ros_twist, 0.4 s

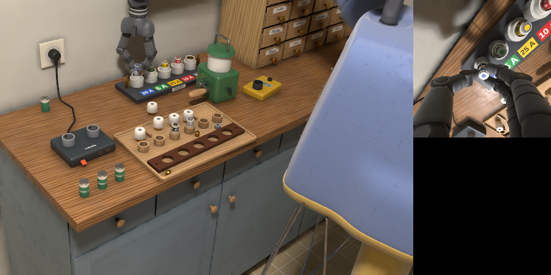R 830 -50 959, 0 1 -100, -92 -40 -1, 11, tips 0 -17 176, 15 16 178, -15 16 178. Camera -201 1221 1817, 41 -71 -57, -83 -55 9

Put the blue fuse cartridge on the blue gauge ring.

twist: {linear: {x: 0.000, y: 0.000, z: -0.012}, angular: {x: 0.00, y: 0.00, z: 0.00}}
gripper: {position: 0.000}
thumb: {thumb_x: 0.000, thumb_y: 0.000, thumb_z: 0.000}
index: {index_x: 0.000, index_y: 0.000, index_z: 0.000}
middle: {middle_x: 0.000, middle_y: 0.000, middle_z: 0.000}
